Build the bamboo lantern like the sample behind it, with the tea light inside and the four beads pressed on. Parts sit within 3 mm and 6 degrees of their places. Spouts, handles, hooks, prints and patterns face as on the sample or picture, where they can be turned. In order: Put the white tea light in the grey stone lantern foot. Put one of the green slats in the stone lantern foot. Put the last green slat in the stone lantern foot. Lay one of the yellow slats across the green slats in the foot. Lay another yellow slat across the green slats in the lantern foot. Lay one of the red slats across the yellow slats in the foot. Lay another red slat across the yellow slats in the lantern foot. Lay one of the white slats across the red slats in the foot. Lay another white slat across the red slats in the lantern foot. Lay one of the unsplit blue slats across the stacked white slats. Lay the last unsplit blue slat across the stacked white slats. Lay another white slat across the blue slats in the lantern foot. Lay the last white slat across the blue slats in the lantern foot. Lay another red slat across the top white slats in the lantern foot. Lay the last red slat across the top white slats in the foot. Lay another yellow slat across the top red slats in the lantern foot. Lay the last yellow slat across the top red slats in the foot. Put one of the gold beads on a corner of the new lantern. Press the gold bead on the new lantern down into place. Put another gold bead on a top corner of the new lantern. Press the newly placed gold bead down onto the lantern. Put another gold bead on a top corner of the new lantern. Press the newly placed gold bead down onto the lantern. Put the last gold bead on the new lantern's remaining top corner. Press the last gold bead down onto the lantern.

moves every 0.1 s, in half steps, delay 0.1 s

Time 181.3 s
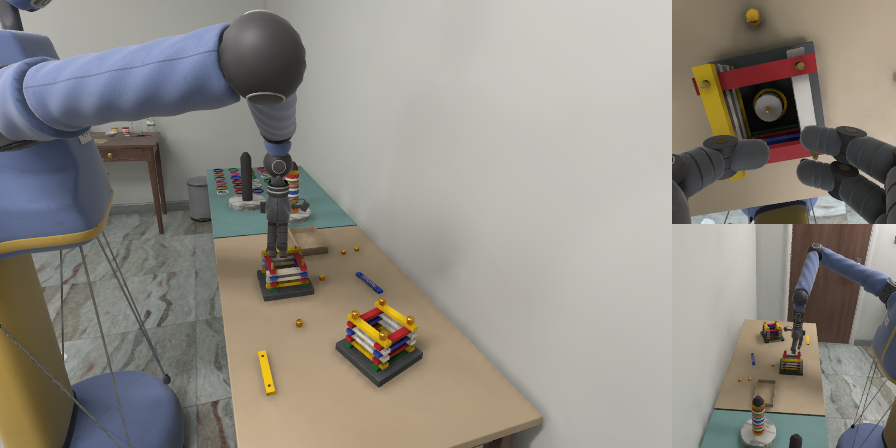C523 R466626491500600501503501400022t500477658i515522660m485522660e471497392

R503508402498546501500e457520394
R503516402499546498500
R502524401497544499500
R503528402498544501500
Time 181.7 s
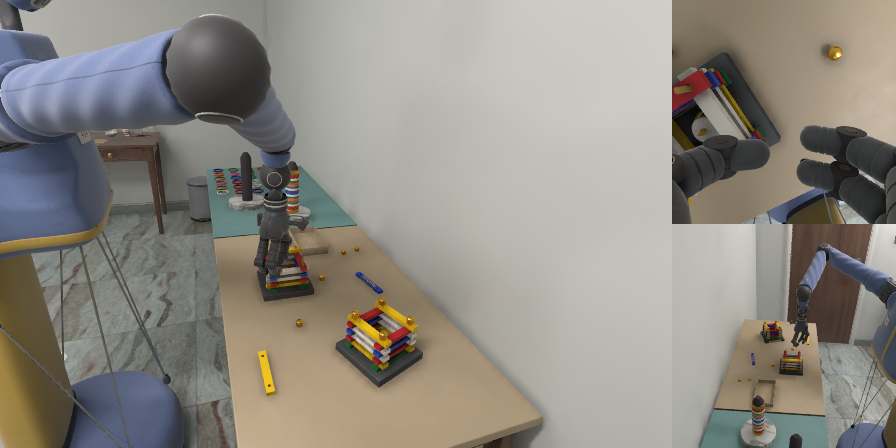C523 R467629467500600501465501406022t500477658i515522660m485522660e459504364

R504528404500544500500e442536407
R503528402499544498500
R501526403497544499500
R503528402497544499500
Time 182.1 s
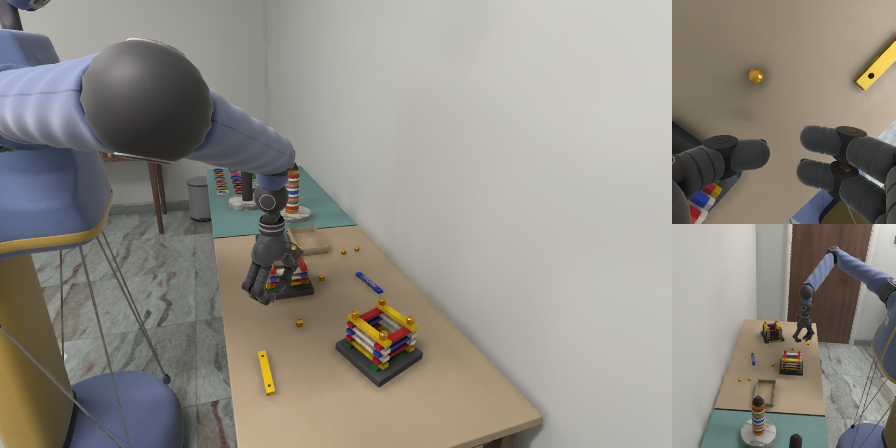C523 R468636445500600501436501423022t500477658i515522660m485522660e446512344

R503526402499544498500
R501526403499544498500e423532422
R503526405500544500500e423534433
R504526411498542501500
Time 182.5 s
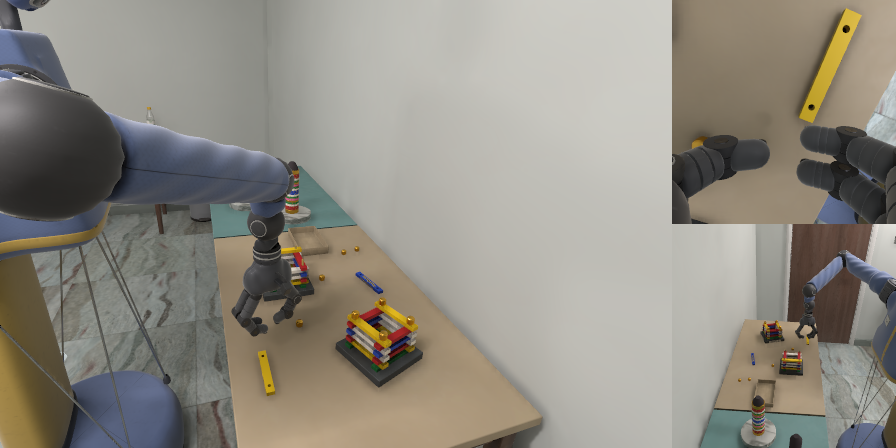C523 R468642426500600501417500444022t500477658i515522660m485522660e434518331

R502520430497532499500
R502510451499522498500
R498506475499512498500
R497500492
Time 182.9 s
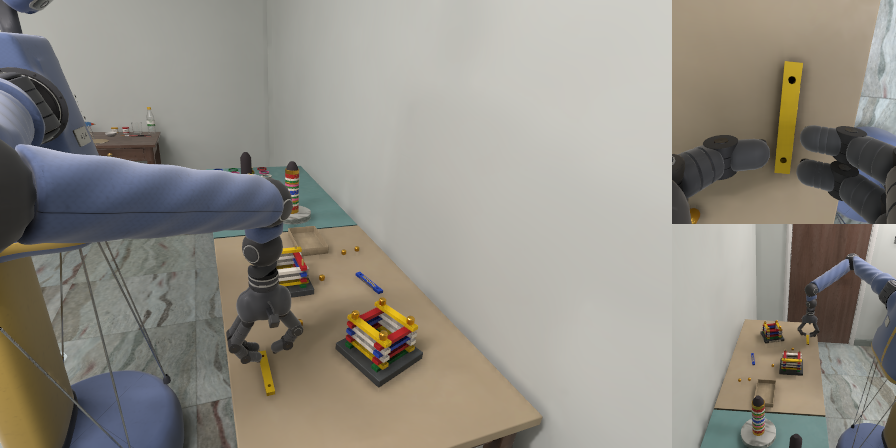C523 R469647410500600501406500467022t500477658i515522660m485522660e421524321

R498496501
hold
hold
hold
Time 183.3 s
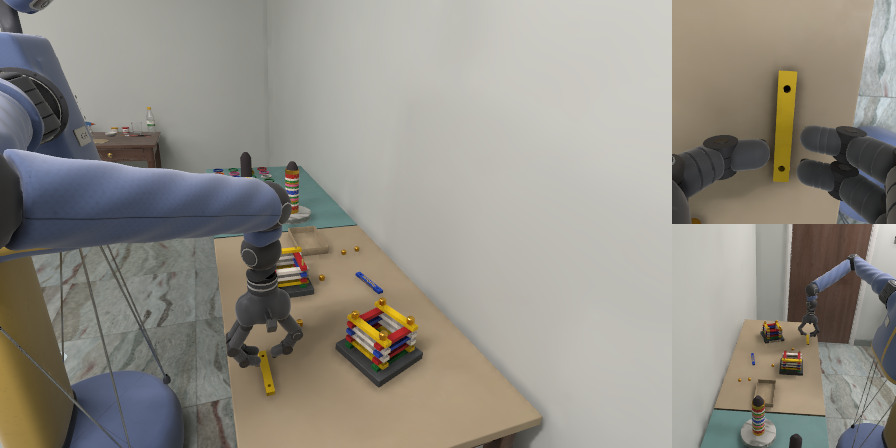C523 R469647409500600500405500468022t500477658i515522660m485522660e420525321

hold
R497494502
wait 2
R498498501
hold
R498506501
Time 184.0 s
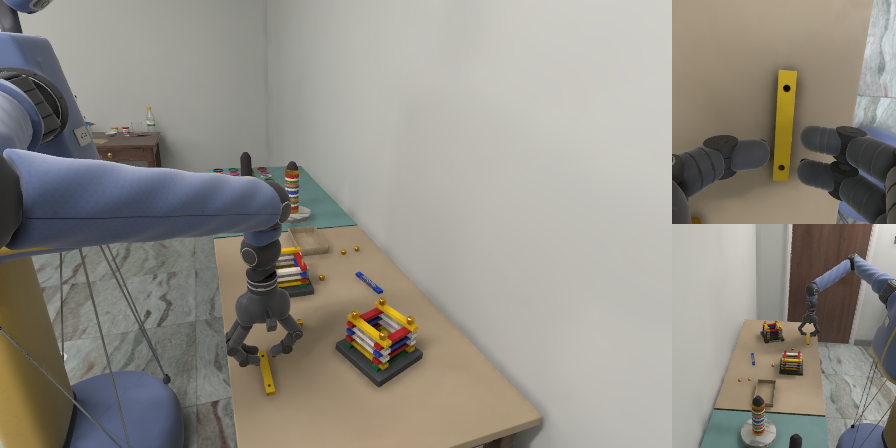C523 R469647409500600500405500468022t500477658i515522660m485522660e420525321

R497520499
R497534499500498500500e506516501
R498544501e507522503
R498540501
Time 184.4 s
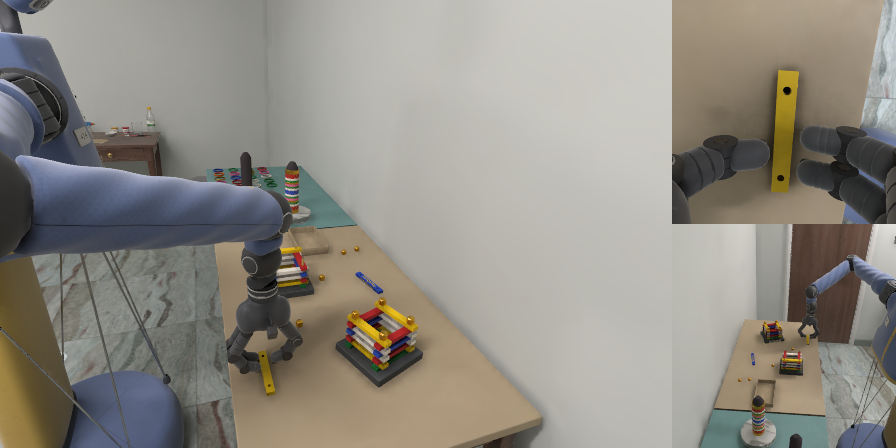C523 R469653409500600500405500467022t500477658i515522660m485522660e421526322

R498526501
R496512501
hold
hold
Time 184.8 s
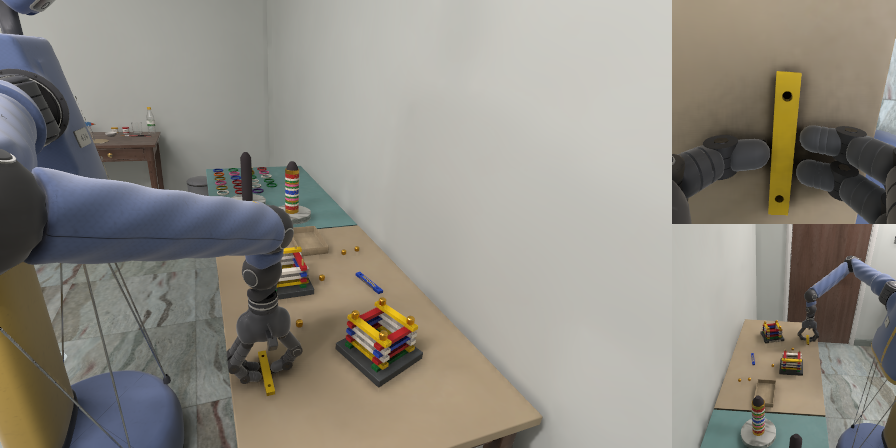C523 R469658409500600500405500467022t500477658i515522659m485521659e422528323

Rt500505501i500496501m500496501
hold
Rt500505500i500496500m500496500
Rt500499500i500495500m500495500
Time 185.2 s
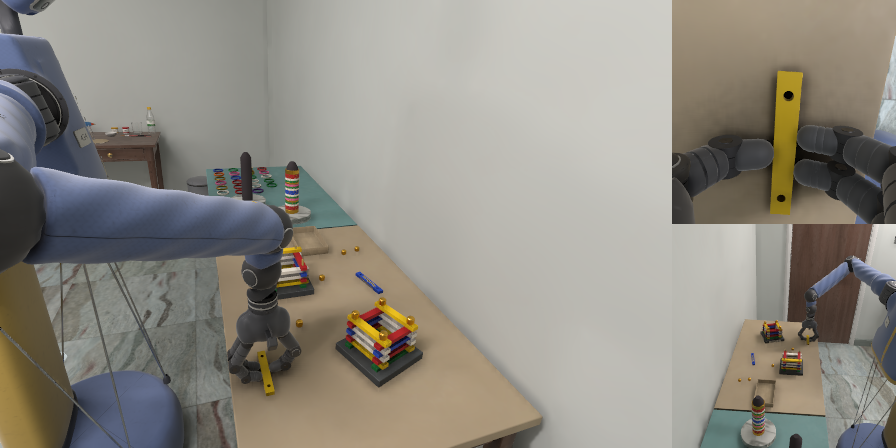C523 R469658409500600500405500467015t500481659i515519660m485519660e422528322

Rt500500499i500499499m500499499
Rt500502498i500498499m500498499
Rt500505497i500497498m500497498
Ri500497499
Rt500505498
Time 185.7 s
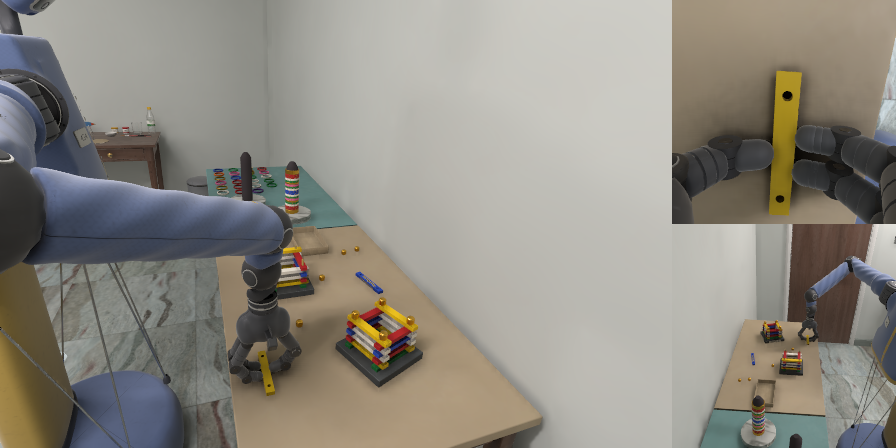C523 R469658409500600500405500468014t500481658i515518659m485517659e422528322

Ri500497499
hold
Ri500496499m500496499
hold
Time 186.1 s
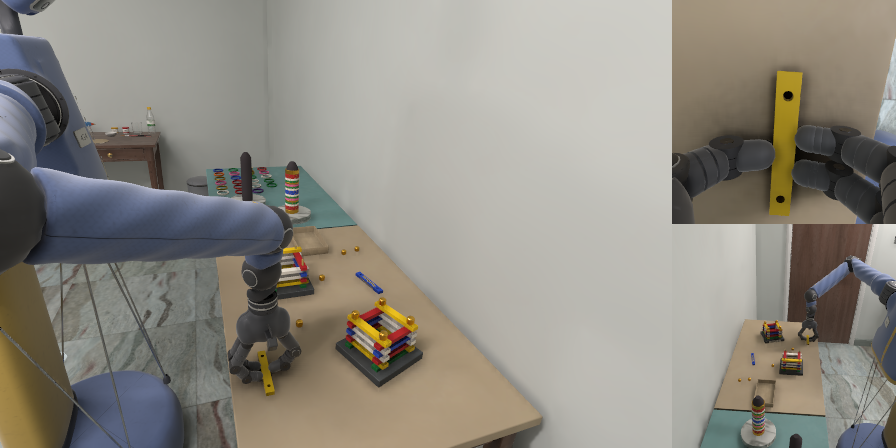C523 R469658409500600500405500468013t500481658i515517659m485517659e422528322

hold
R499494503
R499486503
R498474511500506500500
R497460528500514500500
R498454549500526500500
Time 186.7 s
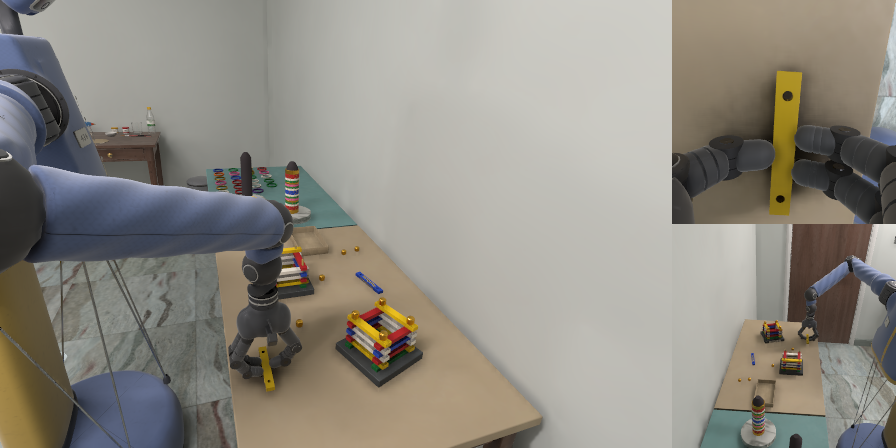C523 R469655411500600500404500471013t500481658i515517660m485517660e422528322

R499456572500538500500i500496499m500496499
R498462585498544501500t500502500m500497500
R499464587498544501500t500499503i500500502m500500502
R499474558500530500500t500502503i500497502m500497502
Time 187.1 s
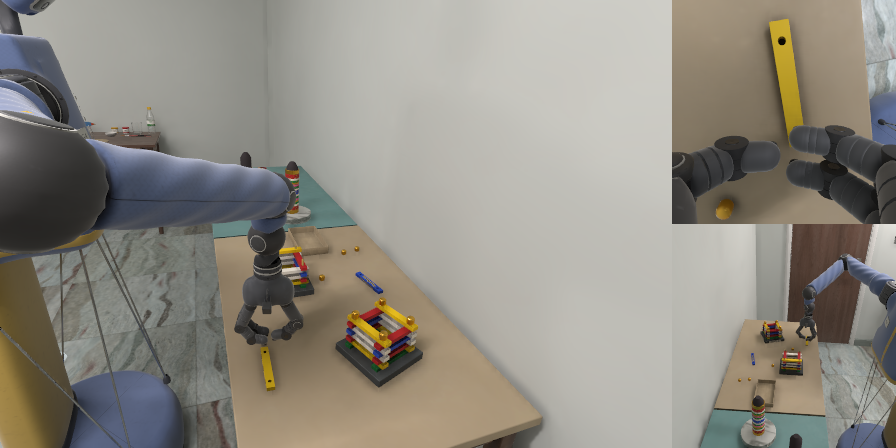C523 R470645428500600499400500502005t500486657i515513659m485513659e436523334

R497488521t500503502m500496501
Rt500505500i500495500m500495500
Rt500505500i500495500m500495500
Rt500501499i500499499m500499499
